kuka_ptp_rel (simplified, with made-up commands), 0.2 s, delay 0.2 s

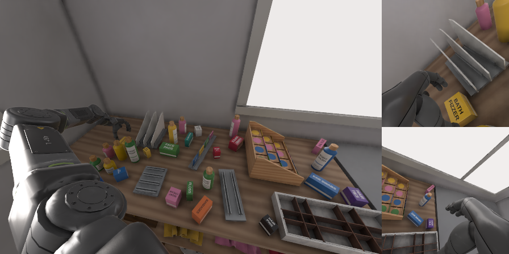R joints 109 33 -75 80 -106 91 -134, 571 -163 448, 0 0 -100, 100 0 0, 96, tips 15 -12 123, 21 106 124, 4 106 125, -13 107 122, -28 104 102. L joints 53 96 -88 53 146 -35 -47, 274 798 106, 0 -1 -100, -93 -37 1, 77, tips 15 -1 124, 24 -92 125, 6 -93 125, -10 -40 66, -22 -39 59. Torso joints 335. Base. Head 42 36. Camera 64 62 641, 59 54 -60, 67 -74 -1

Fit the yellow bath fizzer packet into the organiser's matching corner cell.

L: PTP_REL {A1 -0.08, A2 -0.30, A3 -0.35, A4 -0.49, A5 0.88, A6 -0.01, A7 -0.70}
